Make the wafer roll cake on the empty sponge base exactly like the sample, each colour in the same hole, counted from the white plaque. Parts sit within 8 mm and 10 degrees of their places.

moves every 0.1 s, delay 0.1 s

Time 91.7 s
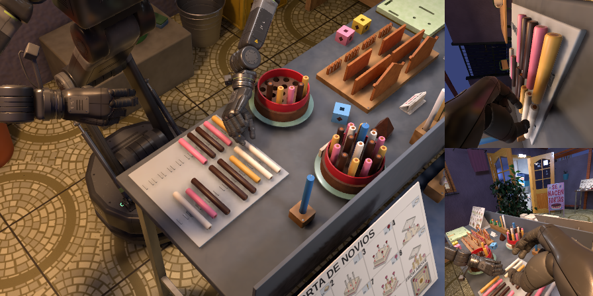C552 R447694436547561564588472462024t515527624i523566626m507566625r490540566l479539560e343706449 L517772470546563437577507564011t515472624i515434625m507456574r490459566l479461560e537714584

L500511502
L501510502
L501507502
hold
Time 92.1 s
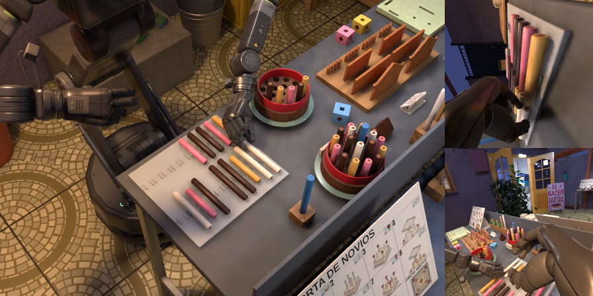C552 R447694436547561564588472462024t515527624i523566626m507566625r490540566l479539560e343706449 L517776470546563437577507564011t515472624i515434625m507456574r490459566l479461560e535716584

hold
hold
Lt500498500i501503500
L501500500t500496500i501505500
hold
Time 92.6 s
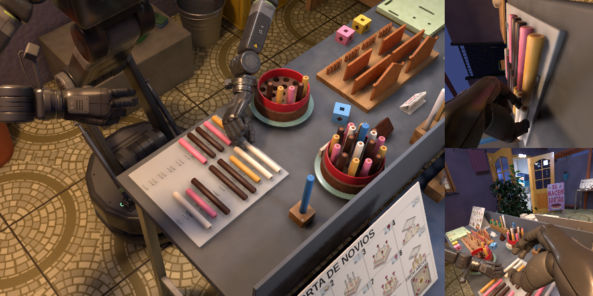C552 R447694436547561564588472462024t515527624i523566626m507566625r490540566l479539560e343706449 L517777470546563437577507564010t515471624i515436625m507456574r490459566l479461560e535717584

Lt500496500i500505500
L500499501t500497500i499500500
Lt500498499i500503499
Lt500494498i501508497m500500498r500500498l500499498
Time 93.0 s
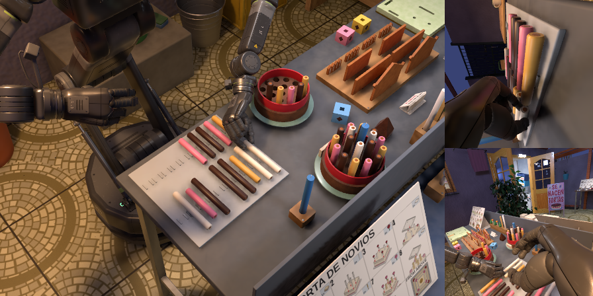C552 R447694436547561564588472462024t515527624i523566626m507566625r490540566l479539560e343706449 L517777470546563437577507564006t515468624i515438626m507456574r490459566l479461560e535717584

Lt501492497i502511496m500500497r500500497l501500497
Ll501499497
L500498501t501491498m500500497r500500497l501499497
L500490501i501508498m500500497r499500497
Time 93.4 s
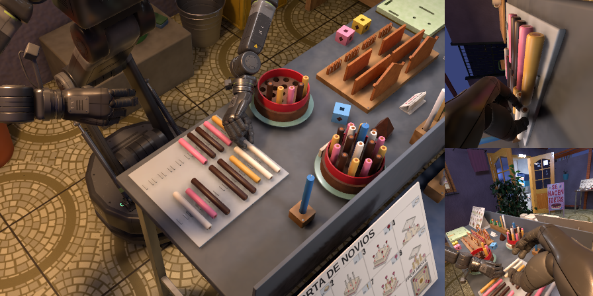C552 R447694436547561564588472462024t515527624i523566626m507566625r490540566l479539560e343706449 L517777470546563437577507564003t515467624i516441624m507456571r490459563l479461557e535717584

L501481502500500501500t501491498m500500497l500500498
L504470505500498504500i501509497m500500497r500500497l500500498
L506463508501495508500t501490497i502510497m500500497l500500498
L510453513502492513500m500500497r500499497l500499498
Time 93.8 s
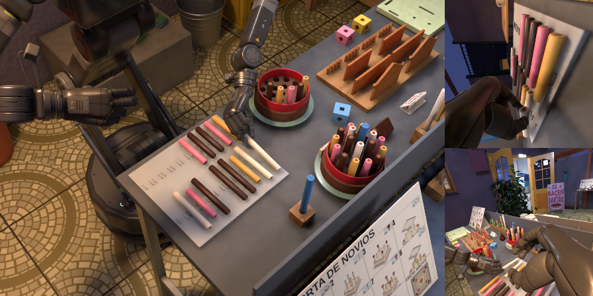C552 R447694436547561564588472462024t515527624i523566626m507566625r490540566l479539560e343706449 L518769471545564438576509565002t515466624i516442625m507456567r490459560l479460554e537713584

L513447516502489516500e518457515
L516443519503487519500m500500497r500499498l500499498e516454520
L517442520503486521500e512456522
L517442520503485523500e509456524
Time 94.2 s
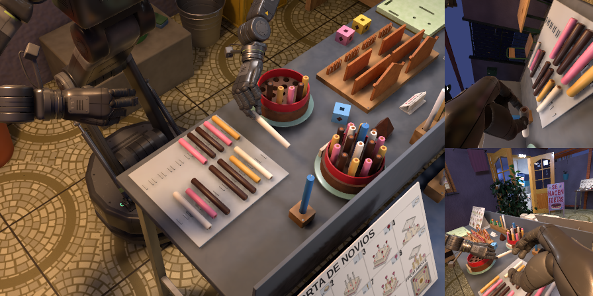C552 R447694436547561564588472462024t515527624i523566626m507566625r490540566l479539560e343706449 L523750477539575447562522576002t515466624i516442625m507456564r490458557l478459552e543698590

L518444520503483525500m500499499r499499499e506458525
L518448520503483525500e502464523
L518454520504483525500
L517460519504483525500
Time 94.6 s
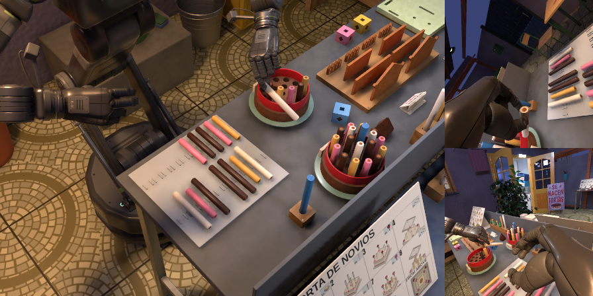C552 R447694436547561564588472462024t515527624i523566626m507566625r490540566l479539560e343705449 L529730485523587457534534588002t515466624i516442625m507455563r490458556l478459551e546683600

L517464518504483526500
L516469516503483526500
L515473516503483526500
L514479515504482526500
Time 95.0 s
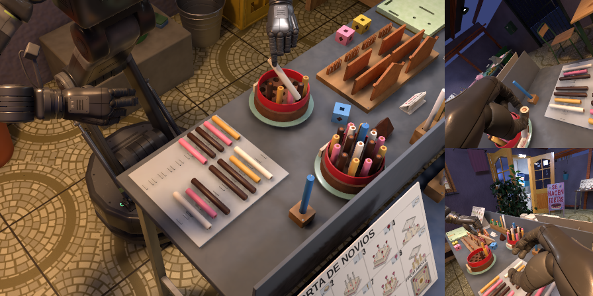C552 R447694436547561564588472462024t515527624i523566626m507566625r490540566l479539560e342705449 L535717491501593464502536593002t515466624i516442625m507455563r490458556l478459551e545675608

L514482515504482526500
L514487514504483525500
L513490514503483526500
L512492513503483525500
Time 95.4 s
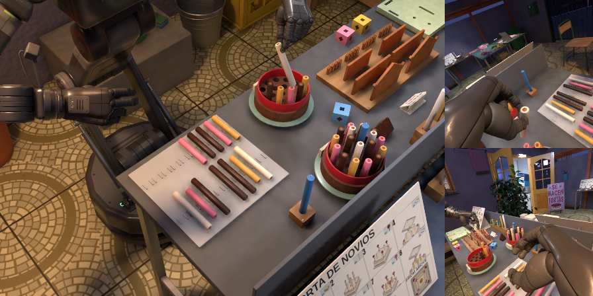C552 R447694436547561564588472462024t515527624i523566626m507566625r490540566l479539560e342705449 L539711496480592467472527592002t515466624i516442625m507455563r490458556l478459551e543674613

L512494513504483525500
L511497512504485523500
L510501511503487520500
L507506508502491514500
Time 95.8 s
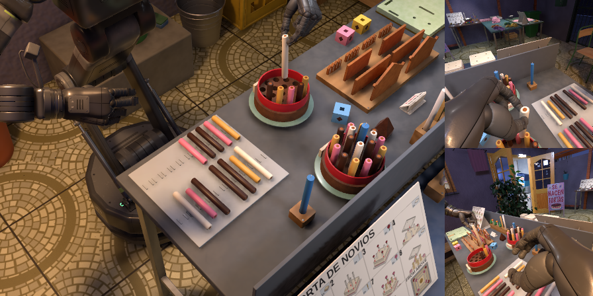C552 R447694436547561564588472462024t515527624i523566626m507566625r490540566l479539560e342705449 L543709501456582463444507583002t515466624i516442625m507455563r490458556l478459551e542674617

L504510506501494508500
L502508503
L500504501500499501500
hold
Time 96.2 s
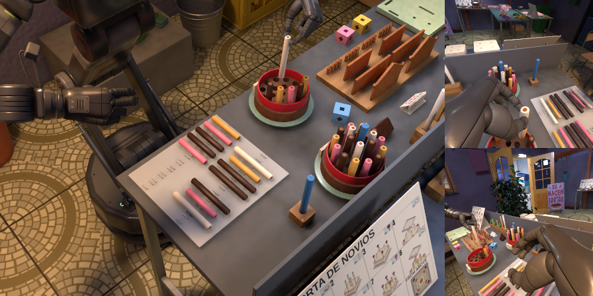C552 R447694436547561564588472462024t515527624i523566626m507566625r490540566l479539560e342705449 L544712503451578461438500579002t515466624i516442625m507455563r490458556l478459551e541675619

hold
hold
Lt503490497i501509497r500499499
Ll501501501
hold
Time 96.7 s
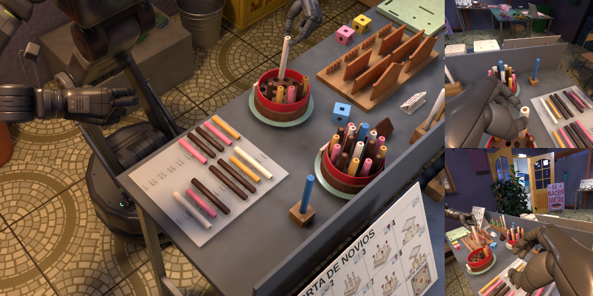C552 R447694436547561564588472462024t515527624i523566626m507566625r490540566l479539560e342705449 L544712503450578461438500578002t515466624i516442625m507455563r490458556l478459551e541675619

Lt501490497
Ll501501501
hold
Ll501501501
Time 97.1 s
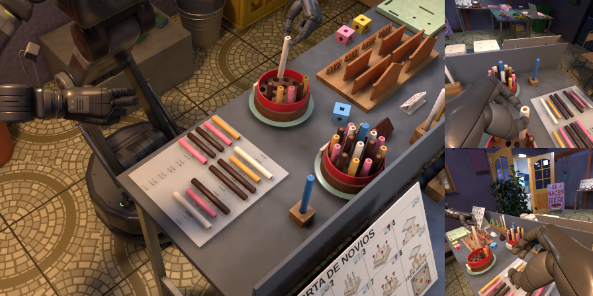C552 R447694436547561564588472462024t515527624i523566626m507566625r490540566l479539560e342705449 L544712503450578461438500579002t516466624i516442625m507455563r490457556l479460552e541675619

hold
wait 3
L501506501500500499500
L501515502500500498500
L501527502500500497500e500503500
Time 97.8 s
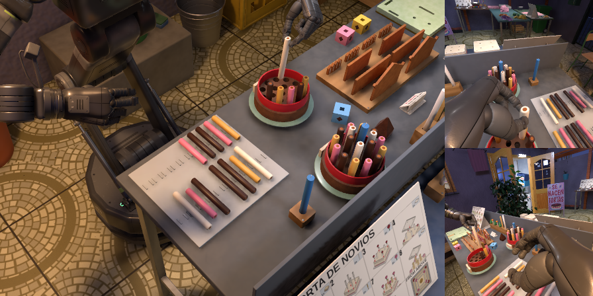C552 R447694436547561564588472462024t515527624i523566626m507566625r490540566l479539560e342705449 L544713503451578461438500579002t516466624i516442625m507455563r490457556l479461552e541675619

L501534502500500496500e500505500
L501536501e501506497
L500533501
L500526500
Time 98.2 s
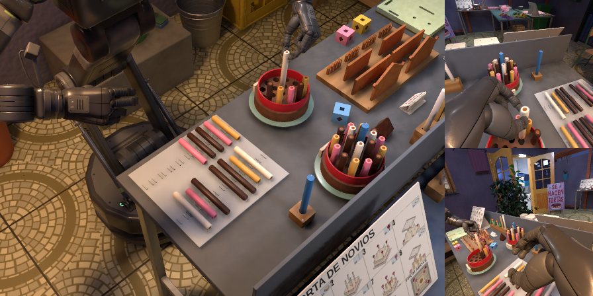C552 R447694436547561564588472462024t515527624i523566626m507566625r490540566l479539560e343706449 L545725504454580461438503579002t516465624i516442625m507455563r490457556l479461552e541677619

L500521501
L500515501
L500512501
L500510500
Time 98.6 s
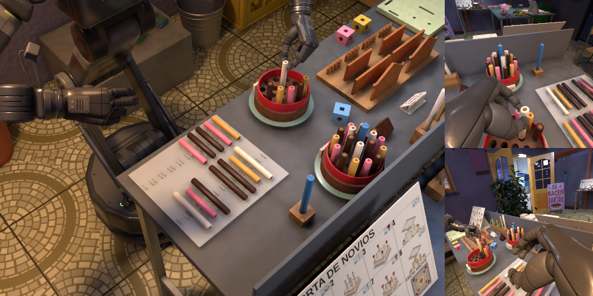C552 R447694436547561564588472462024t515527624i523566626m507566625r490540566l479539560e343705449 L545734504454580461438503579002t516465624i516442625m507455563r490457556l479461552e542679618

L500510500
L500511500
L500513500
L499515501
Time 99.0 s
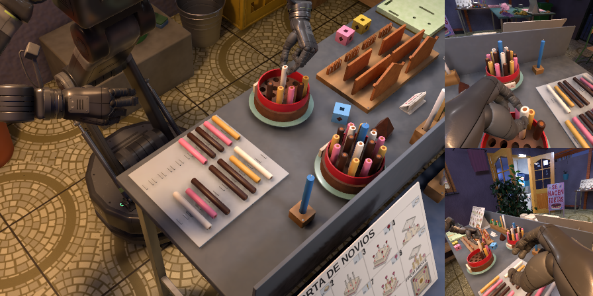C552 R447694436547561564588472462024t515527624i523566626m507566625r490540566l479539560e343705449 L545738503454580461438503579002t516465624i516442625m507455563r490457556l479461552e542681617

L499514501
L500508501
hold
hold
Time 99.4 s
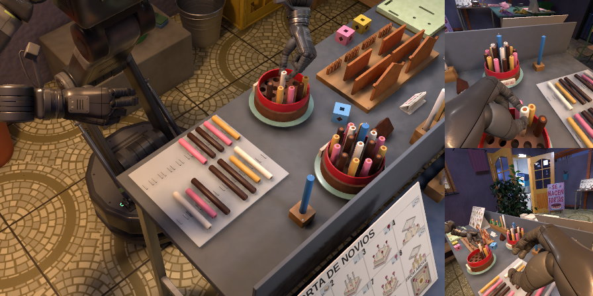C552 R447694436547561564588472462024t515527624i523566626m507566625r490540566l479539560e343705449 L545743504454580461438503579002t516465624i516442625m507455563r490457556l479461552e542682616

L500499500
hold
Lt501495499i501505499l500500501
Lt501500500i500501500l500500501
L500498501t500501500i500499500l501500500
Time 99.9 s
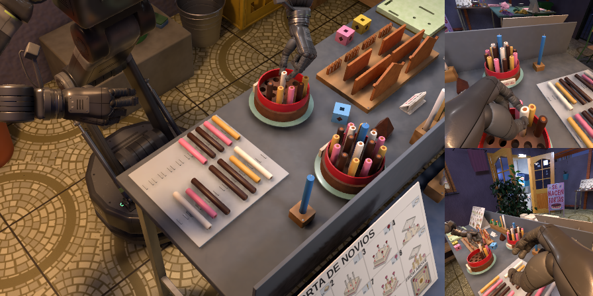C552 R447694436547561564588472462024t515527624i523566626m507566625r490540566l479539560e343705449 L545743504454580461438503579003t516466624i516441625m507455563r490457556l479461553e542682616

Lt500502500i500499500l501500500
Lt500502500i500498500
Lt500502500i500497500
L500495500t500502500
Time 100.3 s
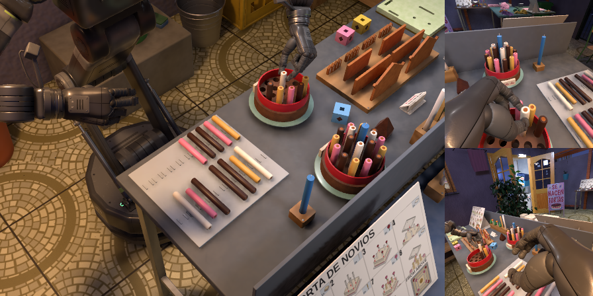C552 R447694436547561564588472462024t515527624i523566626m507566625r490540566l479539560e343705449 L545743504454580461438503579007t516468624i516439626m507455563r490457556l479461552e542682616

L499488500t500502500i499497500m500502503r500502503l500500502
L496484499499501498500t500502500m500501503r500501503
L491487497499504495500i499498500m499501508r500502507l500500504
L483492493500507490500m499500505r500500504
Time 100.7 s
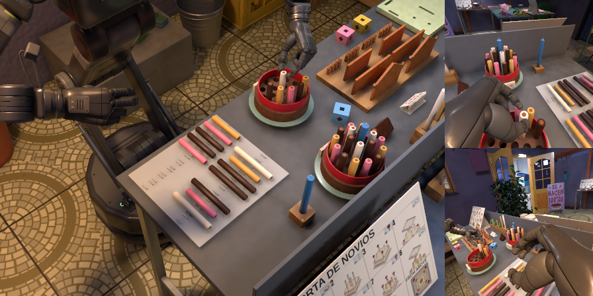C552 R447694436547561564588472462024t515527624i523566626m507566625r490540566l479539560e343705449 L544739503455580461439504579010t515471624i515436626m507456565r490458559l478461554e542681617

L475496489500510485500r500501503
L468500486500513481500m500500502r500500502l500500502e505499485
L462504484500516478500m500500502r500500502
L459506483500517476500m500500502r500500502
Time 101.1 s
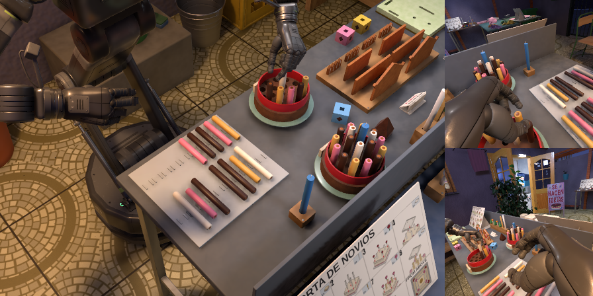C552 R447694436547561564588472462024t515527624i523566626m507566625r490540566l479539560e343706449 L535738499467588467453515587011t515471624i515434626m506457570r490459563l478461557e543681614

L457507483500517475500m500500502r500500502l501500502
L458509483500517474500m500500502
L458511483499518474500m500500502r500501501
L458513482499518474500m500500502r500501501
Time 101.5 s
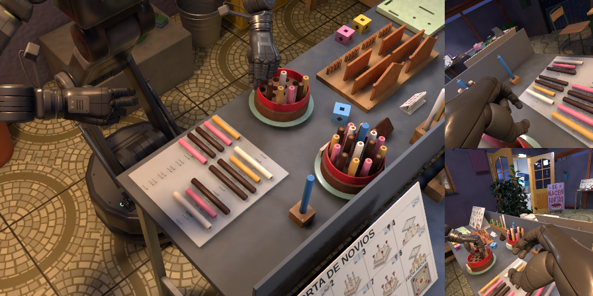C552 R447694436547561564588472462024t515527624i523566626m507566625r490540566l479539560e343706449 L520742493491595472481526595011t515471624i515434626m506457573r490459565l479461560e545685605

L458515483499517475500
L457517484500517475500e498518456
L458519484500517475500e496517454
L458520484500518475500e492517452
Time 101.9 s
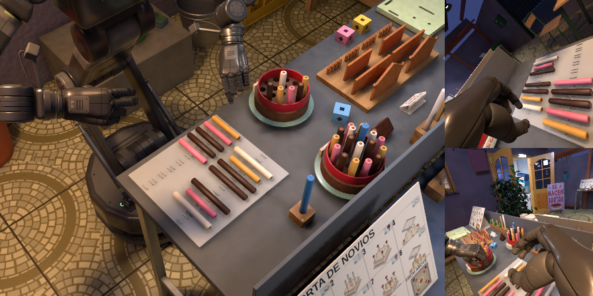C552 R447694436547561564588472462024t515527624i523566626m507566625r490540566l479539560e343706449 L504748486516594470513528595010t515471624i515434626m506457574r490460566l479461560e545693590

L459523485500517475500e489519452
L459524485499518475500
L459526486499517475500
L460526486500517475500
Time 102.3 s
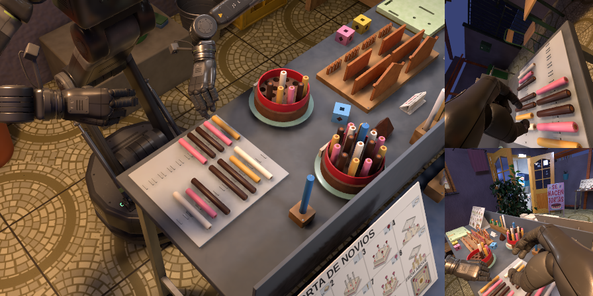C552 R447694436547561564588472462024t515527624i523566626m507566625r490540566l479539560e343706449 L489757480539584463543519588010t515471624i515434626m506457574r490460566l479461560e541700571

L460527486500517476500e475515452
L465525487500515478500
L469523489500513481500
L477519493500510486500
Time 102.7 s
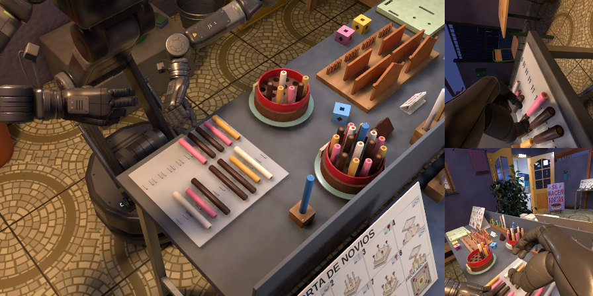C552 R446694436547561564588472462024t515527624i523566626m507566625r490540566l479539560e343705449 L475766474554570453564502577010t515471624i515434626m506457574r490460566l479461560e532706554

L485516496500507491500
L492511498499504495500
hold
L499501501
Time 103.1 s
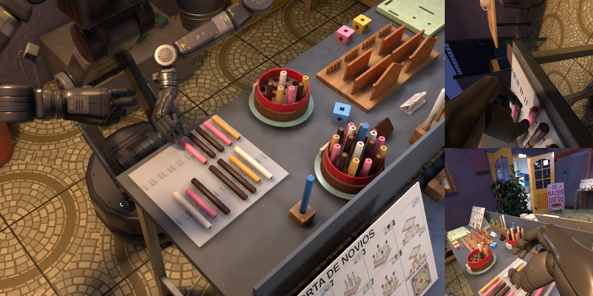C552 R447694436547561564588472462024t515527624i523566626m507566625r490540566l479539560e343705449 L470772472558563448570495571010t515471624i515434626m506457574r490460566l479461560e525710547

hold
hold
L501503501
L501508501
L501511501
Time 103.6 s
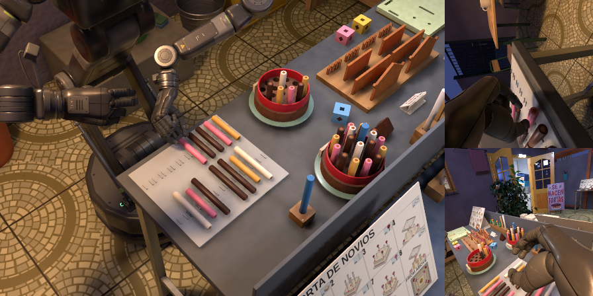C552 R447694436547561564588472462024t515527624i523566626m507566625r490540566l479539560e343705449 L470773472558563448570495571010t515471624i515434626m506457574r490460566l479461560e525711547

L500510501
L500506501
hold
L500500501
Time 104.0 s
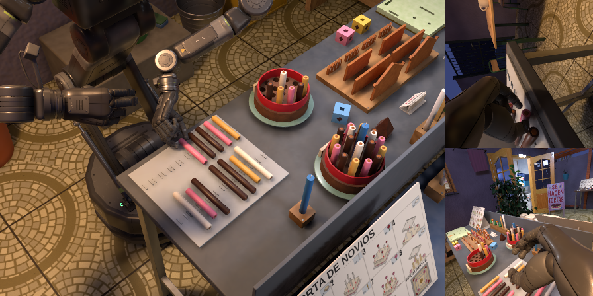C552 R447694436547561564588472462024t515527624i523566626m507566625r490540566l479539560e343705449 L470776472558563448570495571011t515472624i515434626m506457574r490460566l479461560e524714548

hold
Lt500500501
hold
Lt500501500i500503500
L501500501i500505500
Li500506500
Li500506500
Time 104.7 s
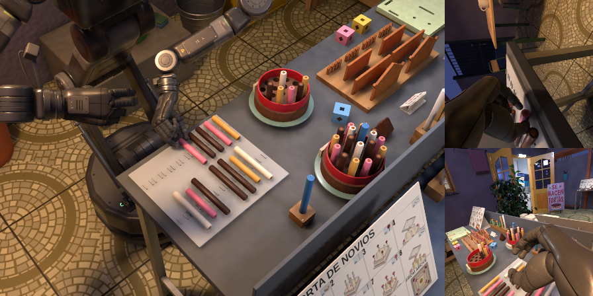C552 R447694436547561564588472462024t515527624i523566626m507566625r490540566l479539560e343705449 L470777472558563447570495571010t515473624i515438626m506457574r490460566l479461560e524714548

Li501506500
Li501506500
Li501506500
Lt501496499i501504498
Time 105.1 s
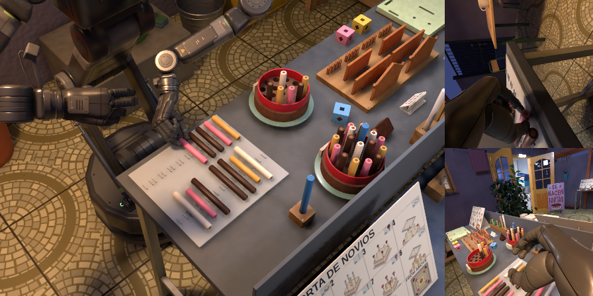C552 R447694436547561564588472462024t515527624i523566626m507566625r490540566l479539560e343705449 L470777472558563447570495571008t515473624i516443626m506457574r490460566l479461560e524714548

Lt501491498i501507497m500500498r500500498l500500498
Lt501489498i501507497m500500497r500500497
Li501508497m500500497l501500497
Lm500500497r500500497
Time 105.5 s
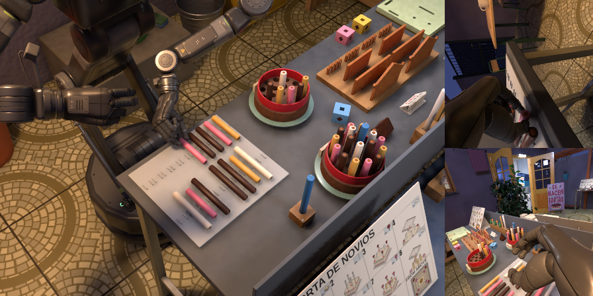C552 R447694436547561564588472462024t515527624i523566626m507566625r490540566l479539560e343705449 L470777472558563448570495571005t515471624i516445626m506457572r490460564l479461558e524714548

L500498501m500500497r500500497l501499497e500496496
L500492501m500500497
L500484501500500501500m500500497r500500497l500500498
L504478503500497503500i501508497m500500497l500500498
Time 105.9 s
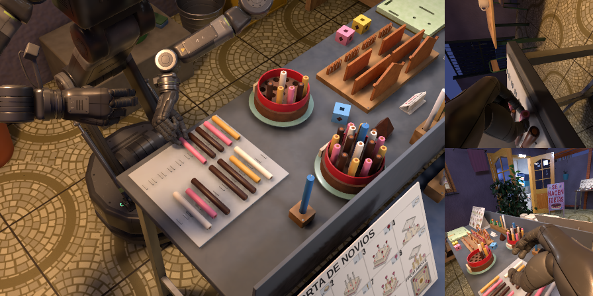C552 R447694436547561564588472462024t515527624i523566626m507566625r490540566l479539560e343706449 L470776472558563448570495571005t515471624i516446625m506457569r490460561l479460555e524712547

L509476505499494506500m500500497r500499497l500500498
L515473508497490511500t501491498m500500497l500499498
L519471511496487515500m500500497r500499498l500499498e517494523
L524468513495484518500i501508497m500499498r500499498e518494529
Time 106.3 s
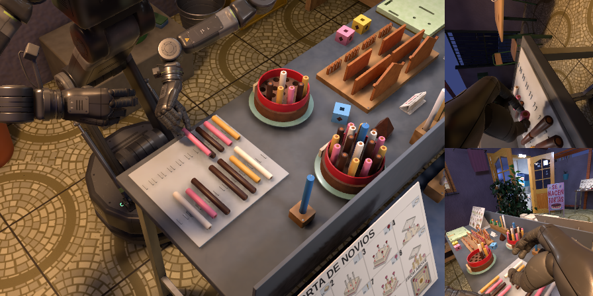C552 R447694436547561564588472462024t515527624i523566626m507566625r490540566l479539560e343705449 L473766474555568451563504577004t515470624i516446625m506456565r490459558l479460553e528710550

L526466514495482520500i501509497m500499498l500499499e518494532
L528466515494481521500t500490497m500499499r499499499l500499499e517496536
L528468516494481521500t500489497i502510496r499498499e515496535
L528469516494481522500e513495535
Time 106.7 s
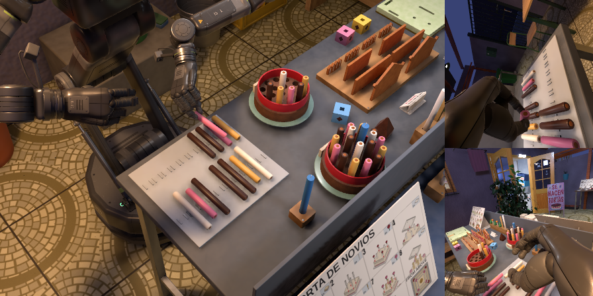C552 R447694436547561564588472462024t515527624i523566626m507566625r490540566l479539560e343705449 L483754479546578459540523589005t515470624i516446625m506455563r490458556l478458551e535707562

L528469516495481522500i502511496
L528469516495480522500
L528470516495480521500
L529471516494480521500
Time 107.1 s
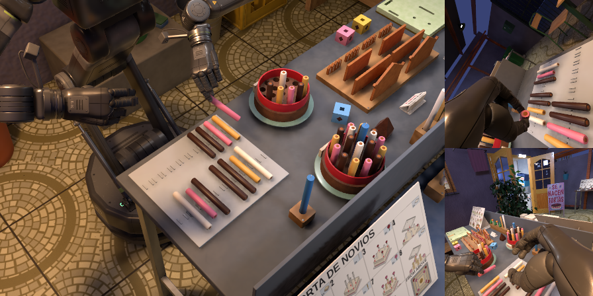C552 R447694436547561564588472462024t515527624i523566626m507566625r490540566l479539560e343706449 L492745484534587463512535593004t515470624i517446625m506455563r490457556l478458551e540705576

L528473516494481521500
L528474516494481522500e506487532
L528474516495481522500
L529474517495481522500
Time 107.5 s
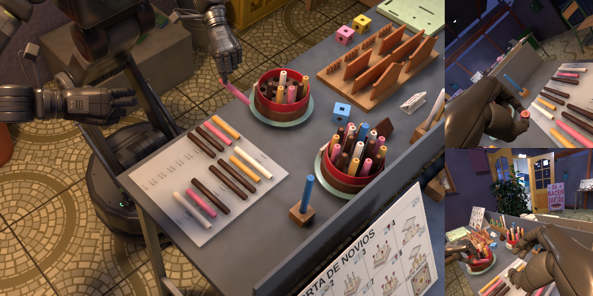C552 R447694436547561564588472462024t515527624i523566626m507566625r490540566l479539560e343706449 L501734490517591463477540589004t515470624i517446625m506455563r490457556l478458551e542702589

L529476517495481521500
L529477517494481521500
L528478517494481521500
L528478517494481522500
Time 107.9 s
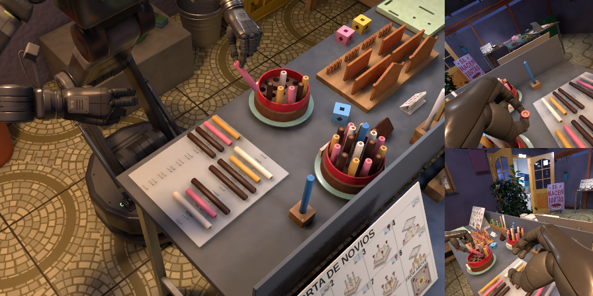C552 R447694436547561564588472462024t515527624i523566626m507566625r490540566l479539560e343706449 L513724497498591458441533574004t515470624i517446625m506455563r490457556l478458551e543696601

L528480517495481522500
L528481517495481521500
L527482517495482520500e495482524
L524484515496484518500
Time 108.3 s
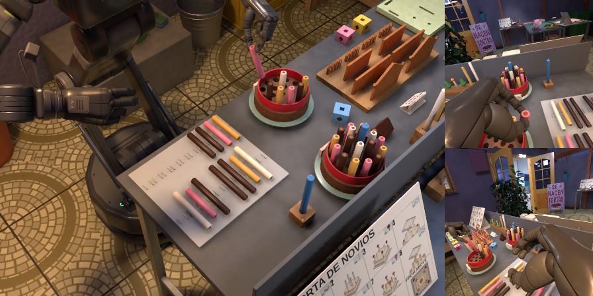C552 R447694436547561564588472462024t515527624i523566626m507566625r490540566l479539560e343706449 L523716503485585449417517554004t515470624i517446625m506455563r490457556l478458551e542691612

L520486512496486516500
L515490510497490512500
L511494507498493508500
hold
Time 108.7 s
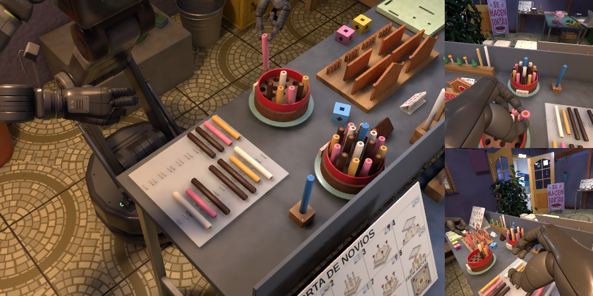C552 R447694436547561564588472462024t515527624i523566626m507566625r490540566l479539560e342705449 L530712507478579443408503539004t515470624i517446625m506455563r490457556l478458551e540686619

L502498501
hold
L500499500500500500500
hold
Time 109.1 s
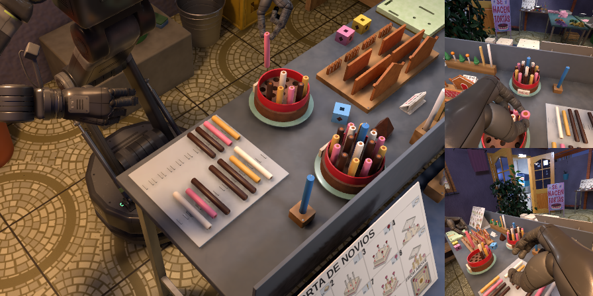C552 R447694436547561564588472462024t515527624i523566626m507566625r490540566l479539560e343706449 L531711507477578442407500537004t515470624i517446625m506455563r490457556l478458551e540685620

Lt501489497i501510496l501501501
hold
hold
Ll501501501
hold
Ll501501501
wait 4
L502506500501500502500
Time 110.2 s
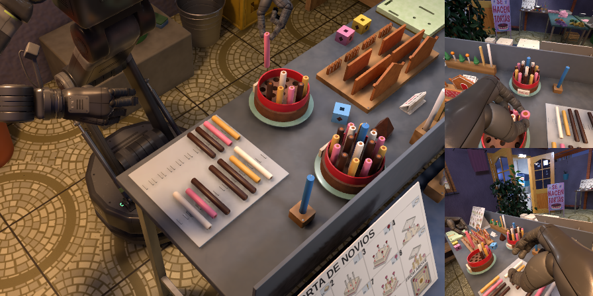C552 R447694436547561564588472462024t515527624i523566626m507566625r490540566l479539560e343705449 L531711507477578442407500537004t515470624i516446625m506455563r490457556l479460552e540685620

L504513500502500503500
L505524501503500505500
L505532501503500505500
L504539501
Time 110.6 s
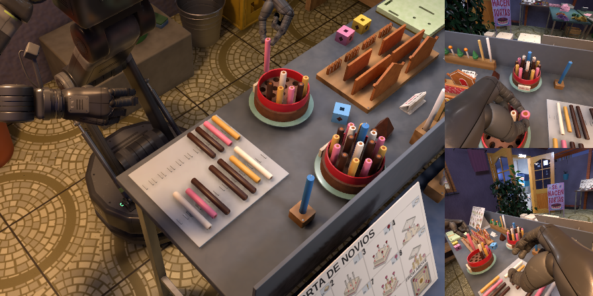C552 R447694436547561564588472462024t515527624i523566626m507566625r490540566l479539560e342705449 L532717507474578444407495537004t515470624i516446625m506455563r490457556l479460552e540686620

L502543500501500502500
L500540501
L499534500
L499525500
